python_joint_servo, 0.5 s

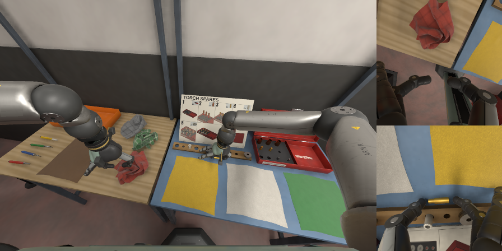R joints 87 34 -109 100 -68 -12 74, 521 -172 19, 10 -2 -99, 15 99 0, 55, tips 0 -37 145, 23 102 129, 0 35 147, -23 103 129. L joints 136 56 -129 140 -73 16 -97, 366 269 212, 0 1 -100, 10 -100 -1, 28, tips 0 24 129, 23 -102 129, 0 -22 130, -23 -103 129. Torso joints 790. Base. Head 0 45. Camera 136 1 669, 70 0 -71, 0 -100 0
right.servo_j([1.518, 0.591, -1.906, 1.752, -1.192, -0.213, 1.294])
right.gripper.move(0.055)
right.move_thumb(0.000, -0.037, 0.145)
right.move_index(0.023, 0.102, 0.129)
right.move_middle(0.000, 0.035, 0.147)
right.move_ring(-0.023, 0.103, 0.129)
left.servo_j([2.369, 0.985, -2.249, 2.448, -1.275, 0.271, -1.689])
left.gripper.move(0.028)
left.move_thumb(0.000, 0.024, 0.129)
left.move_index(0.023, -0.102, 0.129)
left.move_middle(0.000, -0.022, 0.130)
left.move_ring(-0.023, -0.103, 0.129)
torso.move(0.790)
base.move(0.000, 0.000, 0.000)
head.move(0.000, 0.785)

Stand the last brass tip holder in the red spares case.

right.gripper.move(0.027)
right.move_thumb(0.000, -0.029, 0.145)
right.move_index(0.023, 0.101, 0.131)
right.move_middle(0.000, 0.025, 0.146)
right.move_ring(-0.023, 0.101, 0.130)
left.move_index(0.023, -0.102, 0.130)
